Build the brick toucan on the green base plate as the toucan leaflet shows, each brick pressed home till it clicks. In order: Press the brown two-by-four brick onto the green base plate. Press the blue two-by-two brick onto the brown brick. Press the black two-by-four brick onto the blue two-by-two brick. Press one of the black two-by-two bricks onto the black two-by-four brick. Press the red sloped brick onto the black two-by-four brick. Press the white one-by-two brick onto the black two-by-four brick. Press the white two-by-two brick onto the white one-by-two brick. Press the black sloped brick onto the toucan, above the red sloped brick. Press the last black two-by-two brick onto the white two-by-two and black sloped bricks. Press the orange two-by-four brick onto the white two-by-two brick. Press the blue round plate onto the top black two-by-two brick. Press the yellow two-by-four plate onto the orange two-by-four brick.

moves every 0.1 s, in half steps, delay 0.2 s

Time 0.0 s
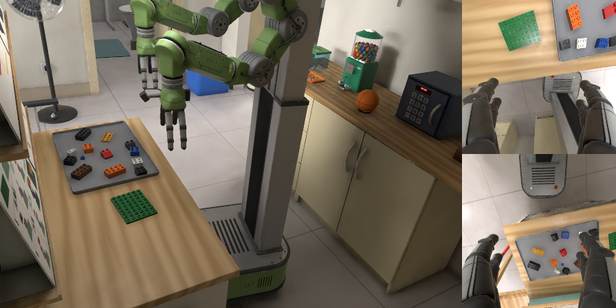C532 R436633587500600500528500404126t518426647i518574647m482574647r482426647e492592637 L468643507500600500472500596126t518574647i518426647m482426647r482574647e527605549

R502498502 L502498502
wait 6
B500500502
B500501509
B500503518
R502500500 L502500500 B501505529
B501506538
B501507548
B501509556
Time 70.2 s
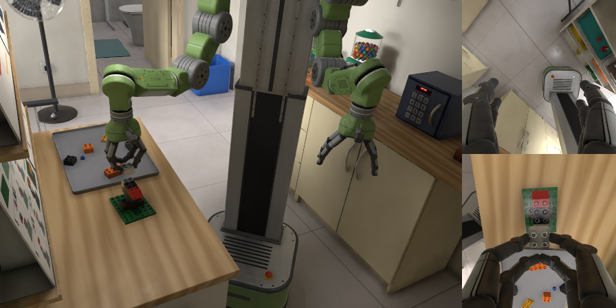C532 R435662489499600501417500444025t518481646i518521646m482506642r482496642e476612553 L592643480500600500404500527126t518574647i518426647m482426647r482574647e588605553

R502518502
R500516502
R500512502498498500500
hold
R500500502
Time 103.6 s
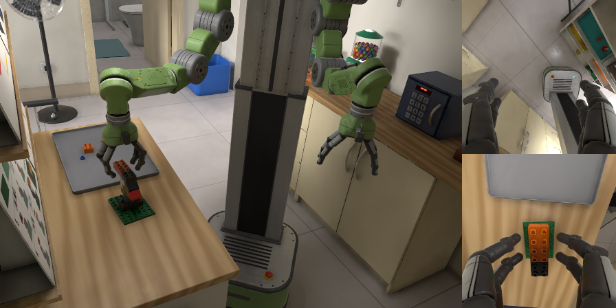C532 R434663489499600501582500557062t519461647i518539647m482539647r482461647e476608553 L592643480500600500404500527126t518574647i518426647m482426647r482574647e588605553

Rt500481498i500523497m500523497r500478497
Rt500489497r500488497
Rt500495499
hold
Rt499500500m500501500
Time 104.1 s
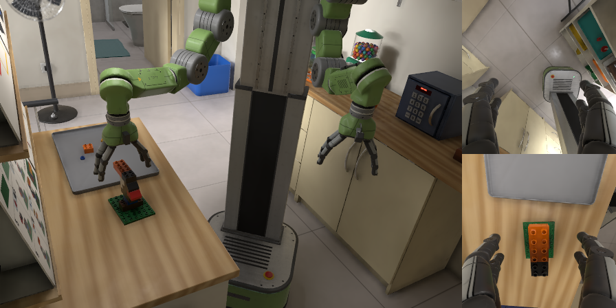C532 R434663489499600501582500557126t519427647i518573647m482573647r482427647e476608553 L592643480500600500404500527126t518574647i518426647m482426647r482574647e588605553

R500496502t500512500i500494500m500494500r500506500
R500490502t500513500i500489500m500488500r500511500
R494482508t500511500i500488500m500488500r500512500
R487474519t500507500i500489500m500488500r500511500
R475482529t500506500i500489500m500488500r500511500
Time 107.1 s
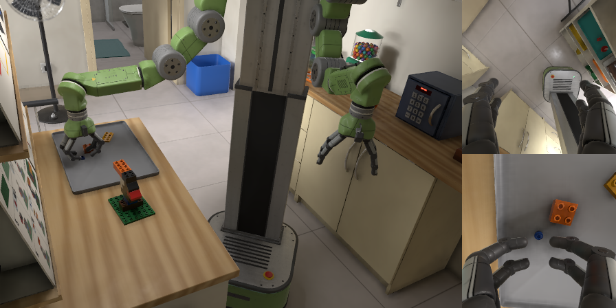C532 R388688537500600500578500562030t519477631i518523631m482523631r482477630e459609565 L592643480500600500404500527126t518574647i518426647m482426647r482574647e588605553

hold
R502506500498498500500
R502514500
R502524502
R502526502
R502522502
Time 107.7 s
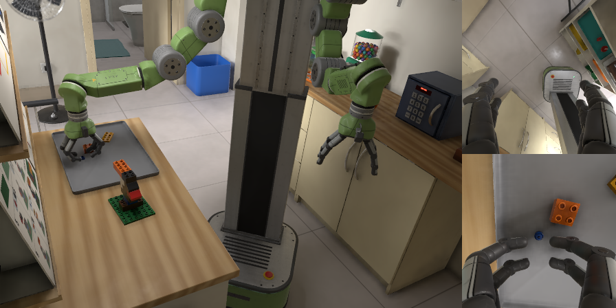C532 R388690537500600500578500563030t519477631i518523631m482523631r482477630e458609565 L592643480500600500404500527126t518574647i518426647m482426647r482574647e588605553

R502514502
R502506502
R504504502
hold
hold
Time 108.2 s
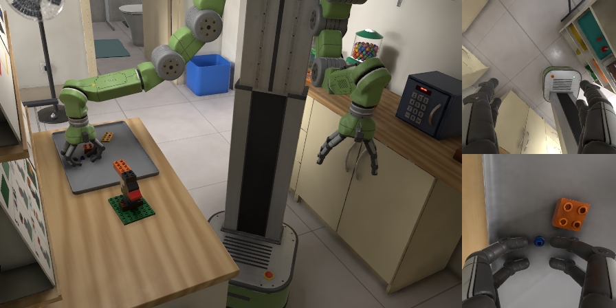C532 R388694537500600500578501563030t519477630i518523630m482523630r482477630e457610565 L592643480500600500404500527126t518574647i518426647m482426647r482574647e588605553

Rt500505500i500496500m500495500r500505500
hold
Ri500496500
Rt500503501i500496501m500496501r500504501
Ri500496501m500496501r500504501
Rt500502500i500496500m500496500r500505500
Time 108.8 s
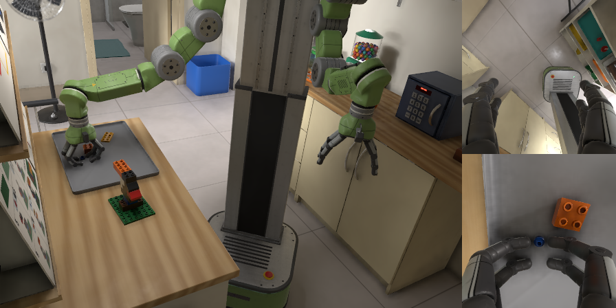C532 R388694537499600500578501563021t519482630i518519630m482518630r482482630e457610565 L592643480500600500404500527126t518574647i518426647m482426647r482574647e588605553

Rt500503500i500495500m500495500r500505500
Rt500503500i500495500m500495500r500505500
Rt500504500r500505500
Rt500498500i500501500m500495500r500505500
Rt500498500m500495500r500505500
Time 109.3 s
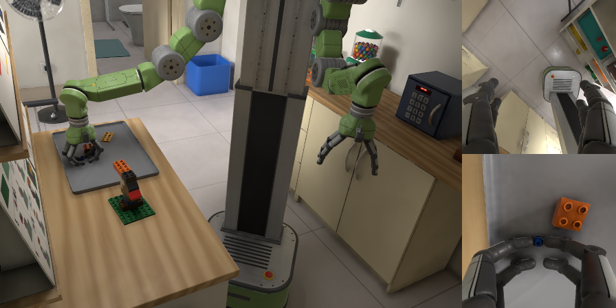C532 R388694537499600499578501563012t519485631i518514630m482512630r482488630e457610565 L592643480500600500404500527126t518574647i518426647m482426647r482574647e588605553

Rm500495500r500505500
Rm500496500
Rt500503500i500497500m500498499r500502499
Rt500506498i500493498m500495497r500505497
Rt500507497i500491496m500493495r500508495
hold
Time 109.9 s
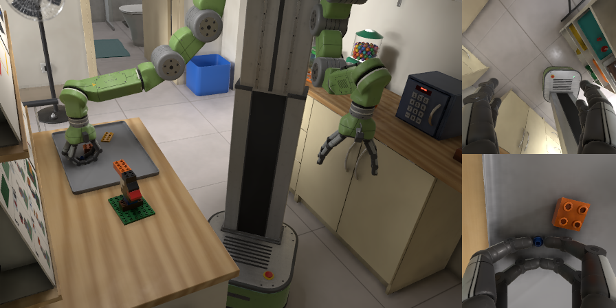C532 R388694537499600499578501563013t519485630i518514630m482507630r482494630e457610565 L592643480500600500404500527126t518574647i518426647m482426647r482574647e588605553

Rt500506498i500492496m500493496
hold
hold
R506494502
R510482497
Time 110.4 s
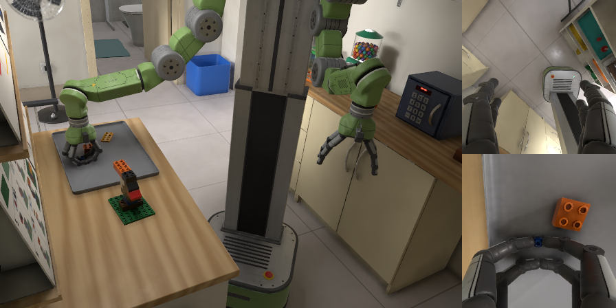C532 R388694537499600500578501563010t519486630i518513630m482506629r482495630e457610564 L592643480500600500404500527126t518574647i518426647m482426647r482574647e588605553

R525454481500492500500
R542422460500484500500
R569394434500476500500
R588380415500470500500
R601382403500466498500
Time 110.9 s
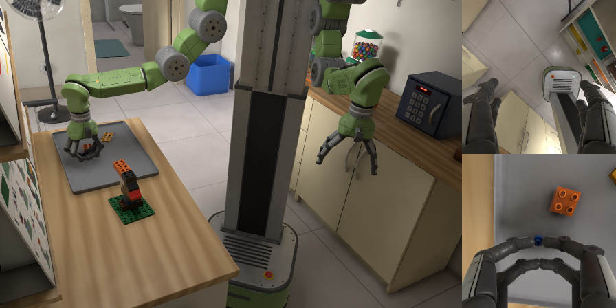C532 R394683531499600500573501568010t519487631i518513630m482506629r482495630e466610565 L592643480500600500404500527126t518574647i518426647m482426647r482574647e588605553

R603396401502464498500
R603426401502464498500
R603454401500464498500
R603480401500464496500
R603492401500464498500
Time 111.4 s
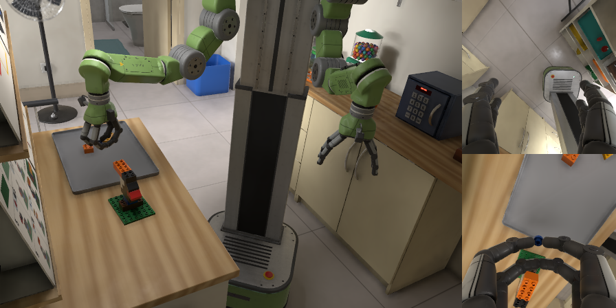C532 R419658507498600500550501587010t519487631i518512630m482506629r482495630e475606560 L592643480500600500404500527126t518574647i518426647m482426647r482574647e588605553

R599498405500466498500
R590498415498470498500
R565500439498478498500
R540504462498486498500
R519510483498492498500
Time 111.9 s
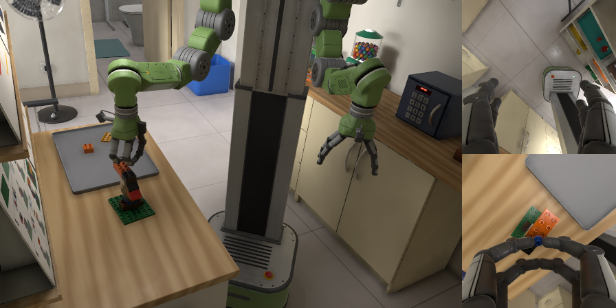C532 R443656483498600500523500597010t519487631i518512630m482506629r482495630e479605550 L592643480500600500404500527126t518574647i518426647m482426647r482574647e588605553

R508514496
R502518502
R500518502
hold
R500506502
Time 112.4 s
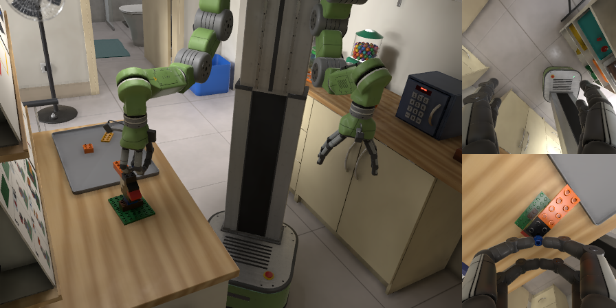C532 R447660479499600500518501598010t519487631i518512630m482506629r482495630e479606549 L592643480500600500404500527126t518574647i518426647m482426647r482574647e588605553

hold
hold
hold
R502500502498500504500
R502502500496502508500
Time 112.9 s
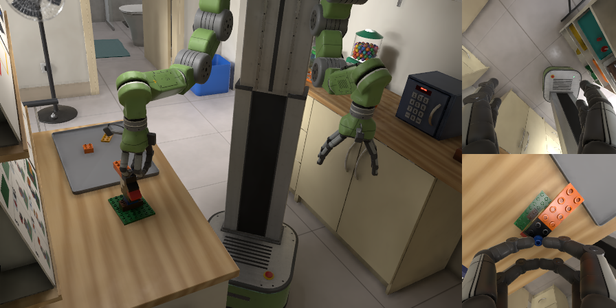C532 R446661479499600499518501598010t519487631i518512630m482506629r482495630e479606549 L592643480500600500404500527126t518574647i518426647m482426647r482574647e588605553

R502506502
R502506502500500504500
R500508502
R500506502
R500506504t500506496i500493498
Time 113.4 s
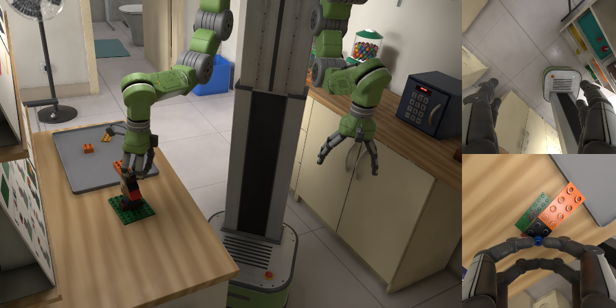C532 R447663479495600498518503598010t519487631i518512630m482506629r482495630e480607551 L592643480500600500404500527126t518574647i518426647m482426647r482574647e588605553

hold
hold
R500500504
R500498506
R500496506
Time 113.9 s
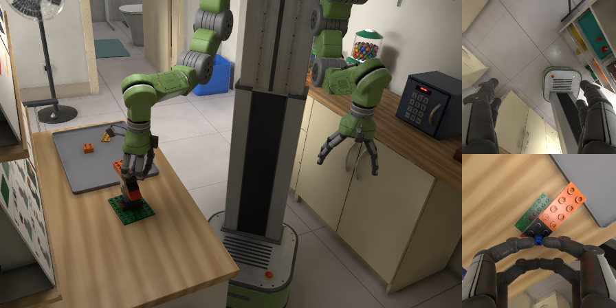C532 R447663479495600498518503598010t519487630i518513630m482506629r482495630e480607551 L592643480500600500404500527126t518574647i518426647m482426647r482574647e588605553

hold
R500500502
R500504502t500505497i500492496
R500504502
hold
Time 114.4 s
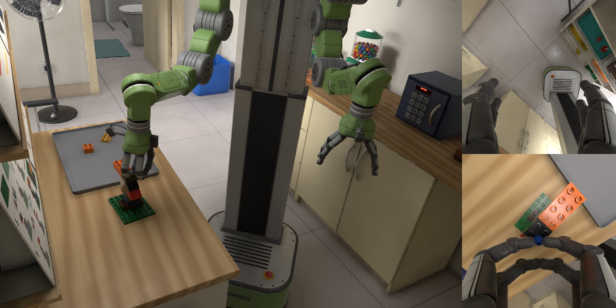C532 R447663479495600498518503598010t519487630i518513631m482506629r482495630e480607551 L592643480500600500404500527126t518574647i518426647m482426647r482574647e588605553

hold
R500500502
R500496502
hold
hold
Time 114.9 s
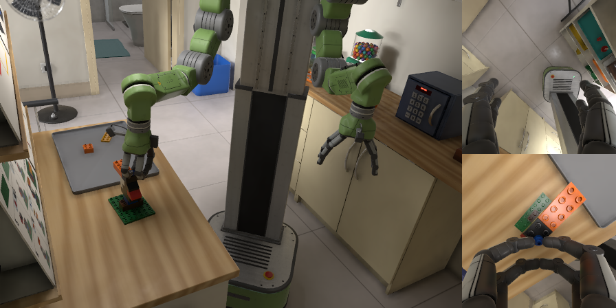C532 R447663479495600498518502598010t519487630i518513631m482506629r482495630e480607551 L592643480500600500404500527126t518574647i518426647m482426647r482574647e588605553

R500500502
R500504502
Ri500491495
hold
hold
R500504500501500490500
